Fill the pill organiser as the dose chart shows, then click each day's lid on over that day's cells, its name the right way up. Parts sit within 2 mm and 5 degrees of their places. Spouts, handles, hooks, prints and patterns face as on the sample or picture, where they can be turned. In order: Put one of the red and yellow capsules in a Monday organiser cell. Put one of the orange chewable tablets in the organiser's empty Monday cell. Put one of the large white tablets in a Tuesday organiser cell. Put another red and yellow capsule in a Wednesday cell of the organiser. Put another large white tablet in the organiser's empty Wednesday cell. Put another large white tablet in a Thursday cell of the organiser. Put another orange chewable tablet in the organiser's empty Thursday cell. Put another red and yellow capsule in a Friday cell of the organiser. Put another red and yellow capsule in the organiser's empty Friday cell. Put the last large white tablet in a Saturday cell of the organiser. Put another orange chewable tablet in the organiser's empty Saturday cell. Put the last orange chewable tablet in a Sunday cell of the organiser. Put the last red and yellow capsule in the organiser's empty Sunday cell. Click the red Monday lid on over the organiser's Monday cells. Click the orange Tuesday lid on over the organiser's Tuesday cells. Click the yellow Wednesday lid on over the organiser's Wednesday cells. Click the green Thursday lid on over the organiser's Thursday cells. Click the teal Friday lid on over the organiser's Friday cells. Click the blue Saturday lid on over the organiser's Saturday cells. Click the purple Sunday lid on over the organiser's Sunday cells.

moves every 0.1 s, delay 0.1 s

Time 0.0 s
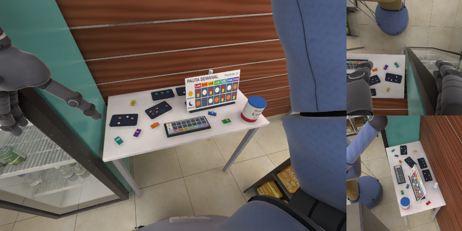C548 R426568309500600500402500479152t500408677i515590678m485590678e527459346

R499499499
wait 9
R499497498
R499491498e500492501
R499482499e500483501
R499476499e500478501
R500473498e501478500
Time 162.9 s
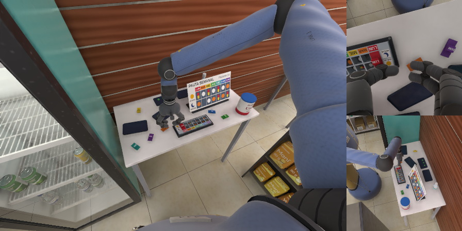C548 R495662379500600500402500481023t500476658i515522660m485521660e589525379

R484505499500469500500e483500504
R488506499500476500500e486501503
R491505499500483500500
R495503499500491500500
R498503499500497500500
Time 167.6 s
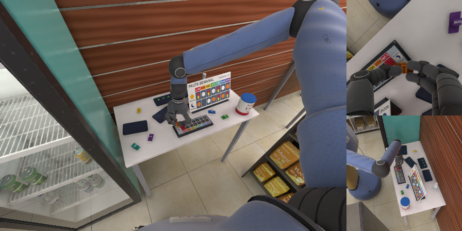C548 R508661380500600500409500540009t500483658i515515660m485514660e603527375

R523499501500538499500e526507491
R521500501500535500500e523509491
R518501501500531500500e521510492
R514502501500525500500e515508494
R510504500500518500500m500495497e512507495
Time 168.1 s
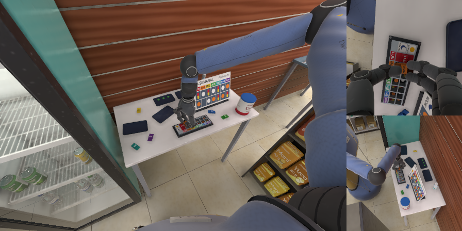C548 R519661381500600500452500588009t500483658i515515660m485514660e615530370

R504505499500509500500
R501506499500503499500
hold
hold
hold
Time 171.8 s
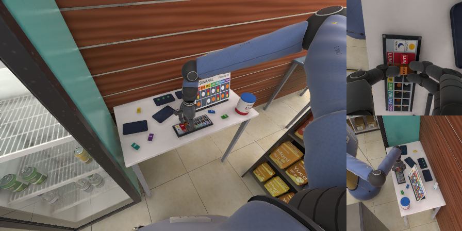C548 R520667383500600500461500592017t500479655i515520657m485518657e616535372

hold
R500505497
R500499497e500498500
R500493498e501494499
R498487499i500499501m500499501e503492498
R492485502500501500500t500500501i500500501m500501501
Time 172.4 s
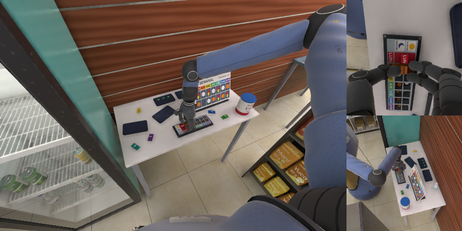C548 R520666381500600500461500592014t500481657i515519658m485517658e616534370

R484488505500502500500t500497501i500502501m500504501
R471493511500503500500t500495502i500503502m500505502
R461495517500504500500m500504501e464499515
R455497520500505500500e458500516
R452498521501505500500e455503516
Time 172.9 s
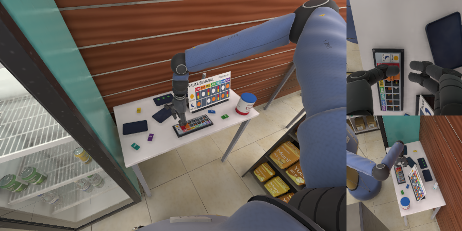C548 R506661388500600499466501594022t500477659i515521660m485521660e606531375

R452499520501505500500e456504514
R452498521501505500500e455506513
R453500520501504500500e455508511
R452500520501505501500e454507509
R452502520501505501500e455508507
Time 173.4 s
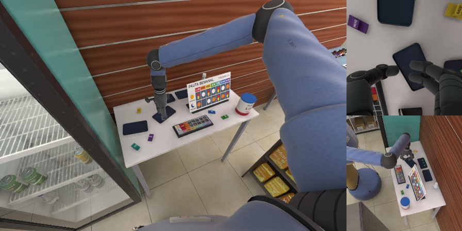C548 R481662400501600499475501597022t500477659i515522660m485522660e580533382

R452501521501505501500e454507505
R453503521501505500500
R454503520501504500500
R457504518501504500500
R463505516501504501500
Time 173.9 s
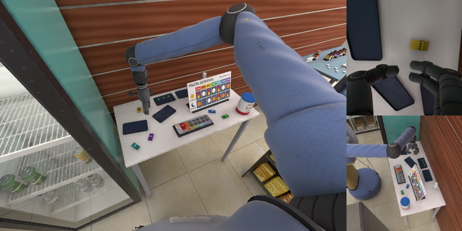C548 R456663412501600499484501599022t500477659i515522660m485522660e554536385

R471505512501503501500e470509499
R481505508501502500500
R489503504
R496502501
hold
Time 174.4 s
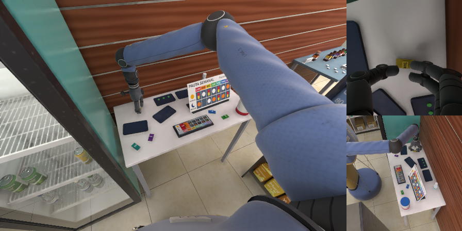C548 R444667417501600499488501599022t500477659i515522660m485522660e540541384

hold
R496499499
R494499500500501500500
R494500500
R496501500
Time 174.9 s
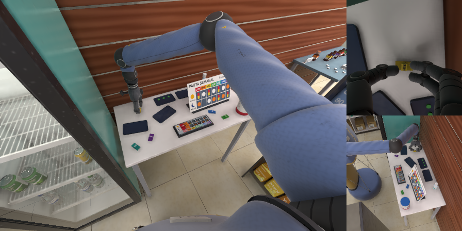C548 R443667417500600500489500599022t500477659i515522660m485522660e538541384

R498503499
R499505499
R500505499
R500504499
hold
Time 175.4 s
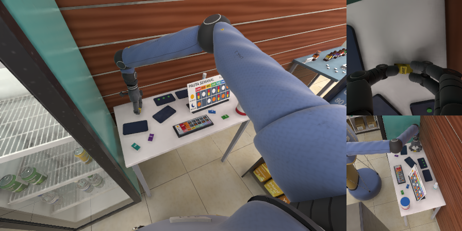C548 R442669418500600500489500599022t500477659i515522660m485522660e537543384

hold
Rt500506500i500496500m500496500
Rt500507500i500495500m500495500
Ri500495500
Rt500504500i500495500m500495500
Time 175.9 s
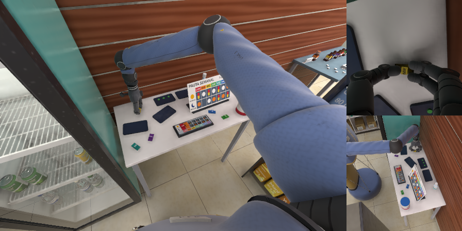C548 R442670418500600500489500599013t500482659i515518660m485518660e537543384

Rt500499500i500495500m500500501
Rt500497500i500495500m500501500
Rt500500499i500499499m500499499
Rt500503498i500500499m500497499
Rt500505498i500499499m500496499
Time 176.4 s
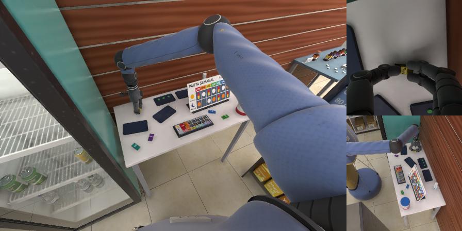C548 R442670418500600500489500599011t500482659i515514660m485517660e537543384

Rt500503499i500499499m500498499
hold
R499495499i500498499m500498499
R499492499t500502499
R500490499t500503499m500497499
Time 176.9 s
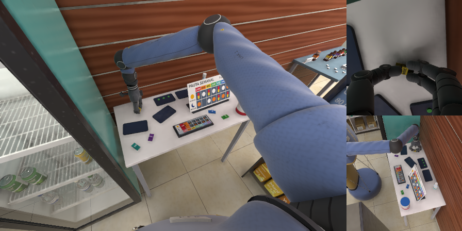C548 R442669418500600500489500599008t500484658i515513660m485516660e537543384

R500489499
R499491499
R499495499i500498500m500496499
hold
Rt500503498
Rt500504498m500496498
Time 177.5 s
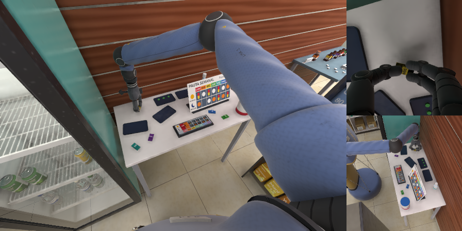C548 R442665418500600500489500599007t500484658i515512660m485515660e538541384

hold
R500498498500499500500
R504495497500494500500e504495500
R510492495500487500500e509489500
R518491492500478500500e515485500
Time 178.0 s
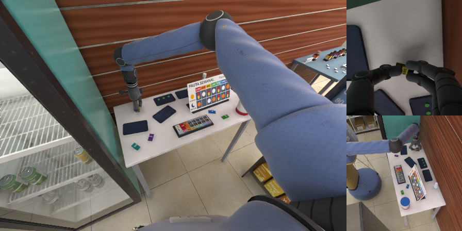C548 R443665417500600500485500599007t500484659i515512660m485515660e539540384

R525492489500470500500m500495497e521483500
R530493488500465500500i500498499e526483500
R531494487500462500500t500505498m500494497e526483499
R531495487500461500500e525483498
R531496487499462499500e523482497
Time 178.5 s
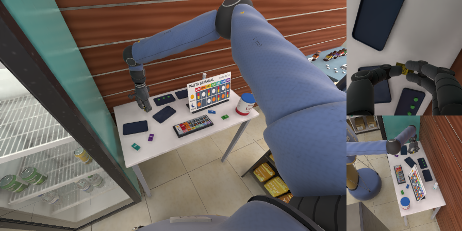C548 R457661412500600500434499575006t500484659i515511660m485515660e551529384

R531496487499462499500e522482496
R531496487500462500500e523482495
R531496487500462500500e523483495
R531496488499462499500e522484495
R531498487499462499500e520484494
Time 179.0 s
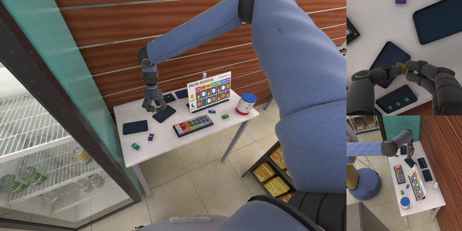C548 R474660405500600501401499512006t500485659i515511660m485515660e565518381

R531498487500462500500e528494495
R531497487500462500500e533504497
R531498488500462499500e536508497
R530498488500462499500e533509496
R530498487500462499500e530502494
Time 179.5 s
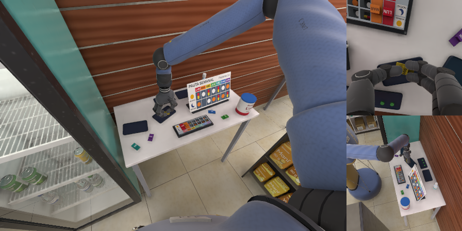C548 R491659399500600500418500443006t500485659i515511660m485515660e581515378

R531498487499462499500e533507494
R531499487499462499500e534508493
R531501487500462500500e535507491
R531499487500462500500e537510490
R531500487500462499500e534508490
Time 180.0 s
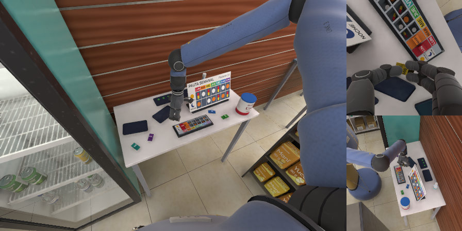C548 R508659392500600500476500403006t500485659i515511660m485515660e599517374

R530501487500462499500i500499500m500493496e532512490
R527501488500465499500e532516490
R525503490500469500500e528511489
R518504492500477500500e519506492
R512505494500484499500e514512496
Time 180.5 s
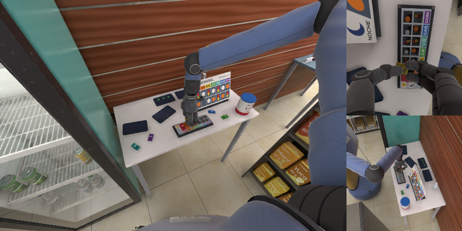C548 R524661386500600500542500409006t500485659i515511660m485515660e617522368

R506506496500491499500e512516498
R503507498500496500500e508518499
R500504499e504512500
hold
R499498499
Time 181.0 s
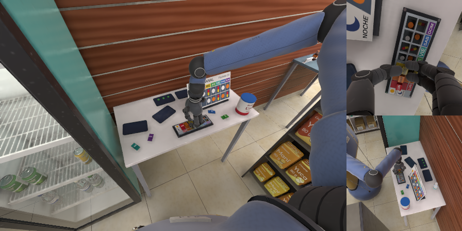C548 R528664385500600500557500418006t500485659i515511660m485515660e621529367

hold
hold
hold
hold
Ri500500501
hold
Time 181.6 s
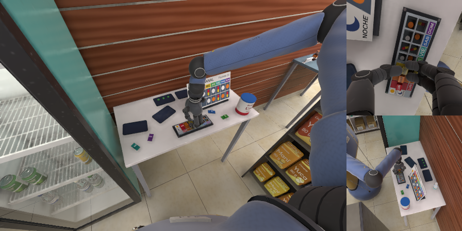C548 R528664385500600500556500417006t500485659i515511660m485515660e622529367

R499499499
R498500499
R497502499500499500500
R498502499
R499502499t500504498m500494497
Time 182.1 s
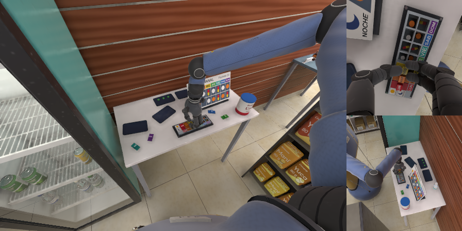C548 R527665385500600500557500418006t500485659i515511661m485515660e621529367

R499501498t500501499m500498499
Rt500499500i500501500m500501500
Rt500498500i500502500m500502500
Rt500497500i500504500m500504500
Rt500495500i500505500m500505500
